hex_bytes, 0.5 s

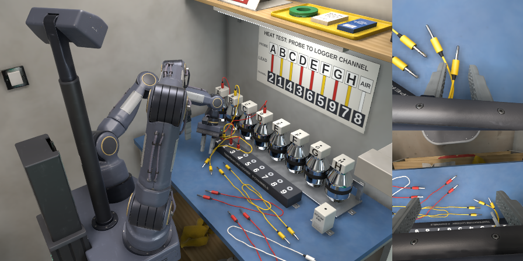R -95 684 1093, 0 100 0, -55 0 83, 110. L 1 961 1344, -20 90 -38, -88 0 47, 32. Base. Camera 1030, -3 54 84, 100 5 0

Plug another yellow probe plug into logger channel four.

8008008008008008000007CB7FB86C80A8487E9B6A800800800
